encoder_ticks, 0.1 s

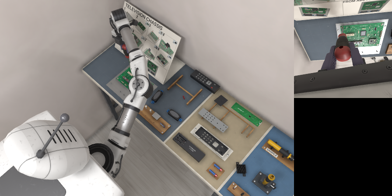R joints -11 107 -88 54 -75 102 59, 736 409 193, -4 1 -100, 13 -99 -1, 31. Torso joints 536. Base. Camera 245 -395 1282, 28 41 -87, 70 -71 -10
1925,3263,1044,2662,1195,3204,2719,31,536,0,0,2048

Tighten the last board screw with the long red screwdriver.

1920,3277,1055,2656,1196,3221,2626,21,536,0,0,2048
